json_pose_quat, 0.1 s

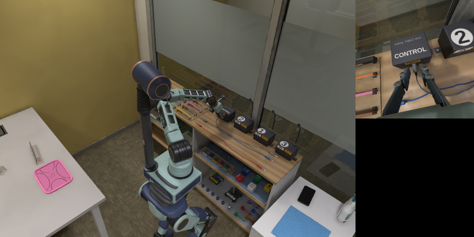R 646 206 62, 52 0 -86, -1 -100 -1, 31. Base. Camera -691 -746 1351, 53 56 -63, 72 -69 -1
{"arm": {"position": [0.646, 0.206, 0.062], "rotation": [0.001, -0.964, 0.007, -0.267], "gripper": 0.031}, "base": [0.000, 0.000, 0.000]}

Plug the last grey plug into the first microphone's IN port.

{"arm": {"position": [0.644, 0.205, 0.065]}}
